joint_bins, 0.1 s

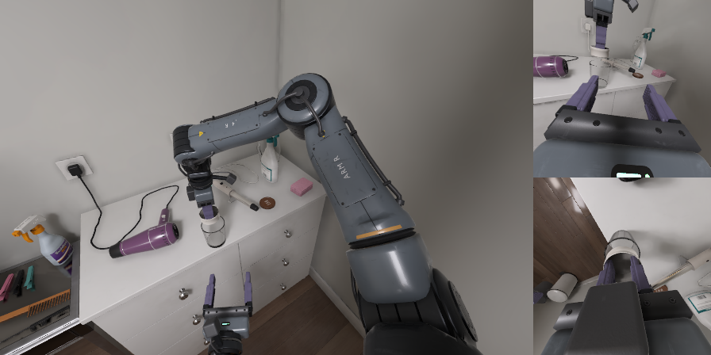R joints -41 134 16 86 -58 35 83, 505 -503 986, 0 1 -100, 58 -82 -1, 31. L joints 63 -2 -112 96 33 -24 -122, 353 -327 963, 34 -94 0, -94 -34 0, 80. Torso joints 442. Head -74 37. Camera 185 -83 1509, 22 -76 -61, -96 -28 0

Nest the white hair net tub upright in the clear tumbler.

128 128 128 127 128 128 128 93 128 128 128 128 128 128 128 216 128 128 128
